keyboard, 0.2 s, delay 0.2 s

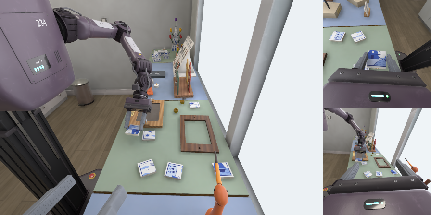R -123 233 128, 37 7 93, 90 -29 -34, 110. L -134 407 490, -19 62 -76, -97 0 24, 56. Base. Camera 482, -2 54 84, 100 4 0

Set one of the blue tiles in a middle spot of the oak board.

L> d1 w17 q8 x8
